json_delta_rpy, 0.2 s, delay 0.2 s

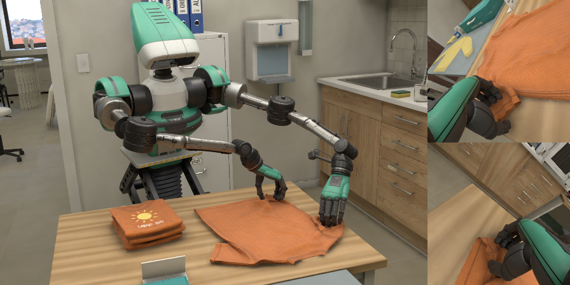R 430 195 20, 0 0 -100, 25 97 0, 33, tips 15 23 124, 21 71 125, 4 71 125, -12 71 122, -27 74 109. L 664 243 15, 1 -2 -100, -46 89 -2, 43, tips 15 -18 125, 21 -76 126, 4 -76 125, -12 -74 122, -28 -76 109. Base. Camera 1564 -676 641, -83 48 -28, 51 86 -4

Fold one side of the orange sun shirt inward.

{"right": {"position": {"x": 0.4, "y": 0.8, "z": -0.6}, "grip": 0.23, "thumb": {"thumb_x": 0.0, "thumb_y": 1.2, "thumb_z": 0.0}, "index": {"index_x": 0.0, "index_y": -2.4, "index_z": 0.0}, "middle": {"middle_x": 0.0, "middle_y": -1.9, "middle_z": 0.0}, "ring": {"ring_x": 0.0, "ring_y": -2.4, "ring_z": 0.0}, "little": {"little_x": 0.0, "little_y": -2.9, "little_z": 0.0}}, "left": {"position": {"x": -0.6, "y": 0.3, "z": 0.7}, "rotation": {"roll": -0.8, "pitch": -0.5, "yaw": 0.1}, "grip": 0.20, "index": {"index_x": 0.0, "index_y": 3.5, "index_z": 0.0}, "middle": {"middle_x": 0.0, "middle_y": 3.1, "middle_z": -0.1}, "ring": {"ring_x": 0.0, "ring_y": 2.5, "ring_z": 0.0}, "little": {"little_x": -0.1, "little_y": 2.4, "little_z": 0.0}}}
